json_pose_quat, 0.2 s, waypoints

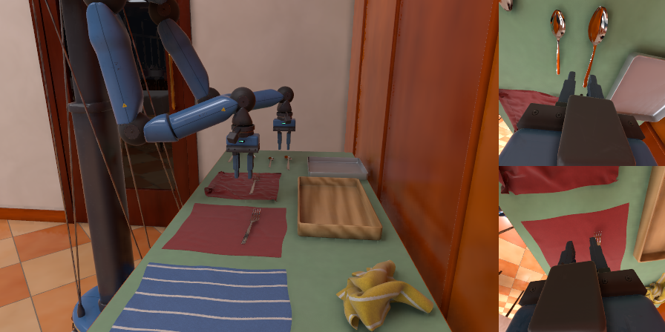R 428 -142 124, 0 0 -100, 100 1 0, 30. L 527 369 86, 0 -1 -100, 100 1 0, 26. Base. Camera 597 -1183 468, -14 95 -29, 99 14 -1
{"right": {"position": [0.428, -0.142, 0.124], "rotation": [0.002, -0.703, -0.711, 0.000], "gripper": 0.030}, "left": {"position": [0.527, 0.369, 0.086], "rotation": [0.003, 0.704, 0.710, -0.003], "gripper": 0.026}, "base": [0.000, 0.000, 0.000]}

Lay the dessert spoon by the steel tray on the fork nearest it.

{"right": {"rotation": [0.002, -0.703, -0.711, 0.001]}, "left": {"position": [0.537, 0.396, 0.088], "rotation": [0.000, 0.704, 0.710, 0.002], "gripper": 0.032}}
